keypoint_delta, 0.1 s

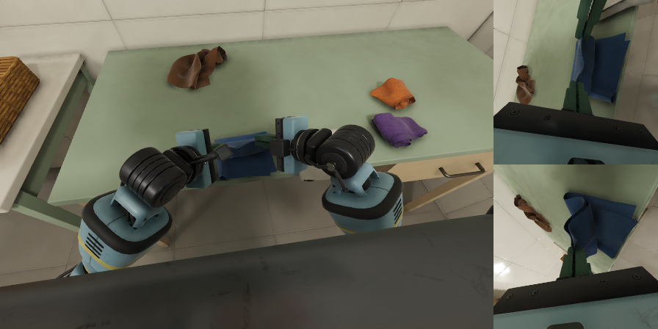R 34 389 312, -62 55 56, 8 75 -65, 2. L -65 397 294, 36 60 71, 11 73 -67, 2. Base. Head -8 58. Camera 1282, 0 85 53, 100 0 0

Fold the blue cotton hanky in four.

R503526480499484508498480517 L502525479498482519499486510 E500500
